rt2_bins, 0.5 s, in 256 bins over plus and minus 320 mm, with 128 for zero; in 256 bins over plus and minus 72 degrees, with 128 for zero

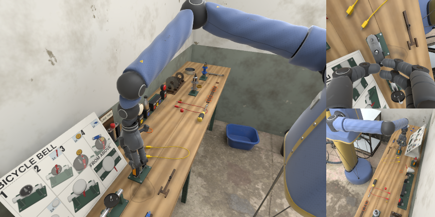R 697 173 112, 0 1 -100, -93 38 0, 0, tips 0 -12 159, 15 13 161, -15 8 159. Base. Camera 333 610 736, 39 -75 -54, -88 -47 2

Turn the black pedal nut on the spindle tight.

0 129 127 128 128 128 77 255 128 125 129 128 131 129 128 129 128 128 128 128
